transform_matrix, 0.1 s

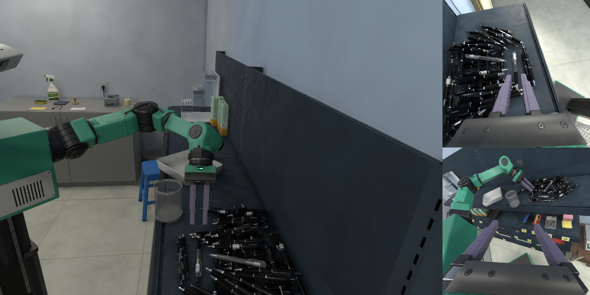R 310 -78 251, 18 85 -50, 82 -41 -39, 80. L 521 277 72, 41 -51 -76, -78 -63 0, 20. Camera 897 -178 511, -53 76 -38, 80 59 5
right matrix: 0.536 0.825 0.182 0.310 0.338 -0.407 0.849 -0.078 0.774 -0.393 -0.497 0.251; gripper: 0.080
left matrix: 0.475 -0.779 0.409 0.521 -0.591 -0.627 -0.507 0.277 0.652 -0.001 -0.759 0.072; gripper: 0.020

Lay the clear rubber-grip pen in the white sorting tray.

right matrix: 0.535 0.825 0.182 0.310 0.338 -0.406 0.849 -0.078 0.774 -0.393 -0.496 0.251
left matrix: 0.476 -0.779 0.409 0.527 -0.591 -0.627 -0.507 0.270 0.652 0.000 -0.758 0.059
